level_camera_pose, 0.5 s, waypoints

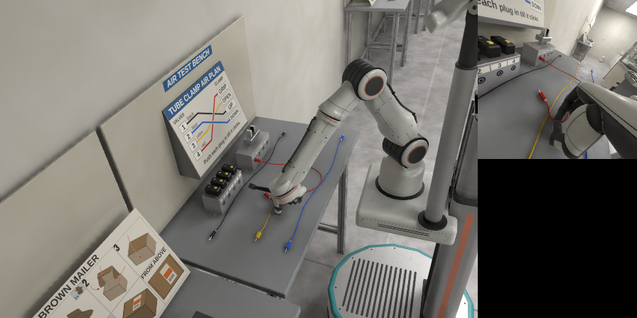R 13 1115 1139, -19 98 11, 36 -3 93, 0, tips 24 56 155, 26 75 157, 9 64 89, -14 61 79, -31 59 72. Base. Camera 1122, -8 60 80, 99 13 0
R503779535481598511536497593000t500500500i500500500m500500500r500500500l500500500 B500500500

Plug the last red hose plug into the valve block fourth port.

R503779535480598511536497593005t500488500i498513499m500498511r500498507l501498506
